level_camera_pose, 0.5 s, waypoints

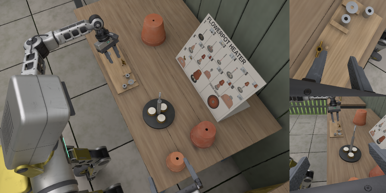R 51 735 108, -31 35 88, 88 -25 41, 110. L -188 998 717, 30 90 -33, -71 -2 -70, 39. Base. Camera 1079, -3 90 44, 100 3 0
R513684277469535588588475541110 L453750429530590467429498430039 B500500500

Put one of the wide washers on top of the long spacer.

L441751449522596483438500421039
